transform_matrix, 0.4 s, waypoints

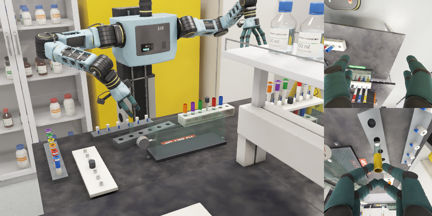R 420 -286 137, 9 49 -87, -98 22 2, 12, tips 19 -14 130, 19 15 131, -19 6 128, -19 -6 128. L 340 461 293, 26 0 -97, 0 100 0, 112, tips 19 66 131, 19 -66 131, -19 -66 131, -19 66 131. Base. Camera 1462 -810 615, -78 49 -38, 54 84 -3
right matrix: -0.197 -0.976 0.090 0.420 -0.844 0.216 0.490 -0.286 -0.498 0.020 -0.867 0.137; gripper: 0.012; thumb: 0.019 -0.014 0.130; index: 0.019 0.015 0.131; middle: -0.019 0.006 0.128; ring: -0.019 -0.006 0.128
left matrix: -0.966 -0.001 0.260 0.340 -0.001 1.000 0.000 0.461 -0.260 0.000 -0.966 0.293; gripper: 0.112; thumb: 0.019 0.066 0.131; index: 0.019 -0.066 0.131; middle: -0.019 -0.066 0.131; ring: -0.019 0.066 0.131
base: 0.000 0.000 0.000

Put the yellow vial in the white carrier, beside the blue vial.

right matrix: -0.241 -0.965 0.107 0.425 -0.835 0.263 0.484 -0.133 -0.495 0.028 -0.868 0.185; gripper: 0.000; thumb: 0.019 -0.004 0.127; index: 0.019 0.000 0.125; middle: -0.019 0.000 0.126; ring: -0.019 0.001 0.125
left matrix: -0.966 -0.001 0.260 0.341 -0.001 1.000 0.000 0.461 -0.260 0.000 -0.966 0.293
